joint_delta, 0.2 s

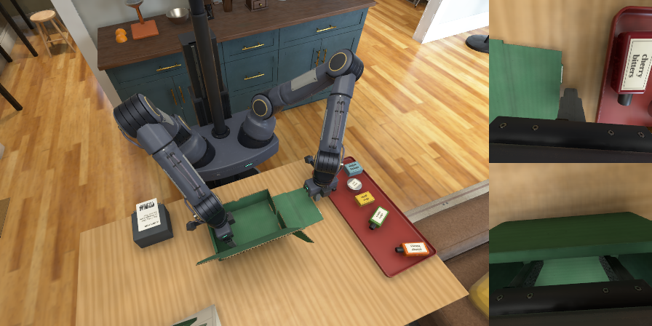R joints -11 37 -5 105 -11 39 -74, 451 -123 16, 0 17 -98, -100 0 0, 90. L joints 30 38 36 106 -54 56 36, 446 239 12, 0 0 -100, 1 100 0, 0. Torso joints 428. Base. Camera 849 -153 901, -60 17 -78, 35 93 -6

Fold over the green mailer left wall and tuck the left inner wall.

R507514502494503502494501 L486504498500500501513500 T499 B500500500
